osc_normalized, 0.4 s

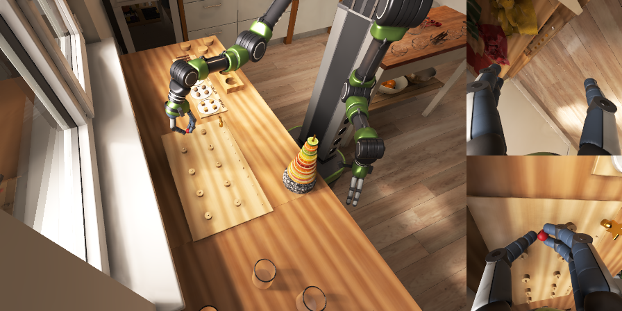R 750 -44 890, -15 11 -98, -99 2 16, 9, tips 0 -20 145, 12 7 146, -12 5 147. L 289 477 717, 31 34 -89, -76 -47 -45, 126, tips 0 75 145, 12 -74 147, -12 -74 147. Base. Camera 974 661 1640, -32 -52 -79, -85 53 0

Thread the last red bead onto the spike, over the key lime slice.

[0.046, -0.009, 0.006, 0.396, 0.065, -0.165, 1.00, 0.000, 0.000, 0.000, 0.000, 0.000, 0.000, 0.000, 0.000, 0.000, 0.000, 0.000, 0.000, 0.000, 0.000, 0.000, -1.00, 0.000, 0.000, 0.000, 0.000, 0.000, 0.000, 0.000, 0.000, 0.000, 0.000, 0.000, 0.000]
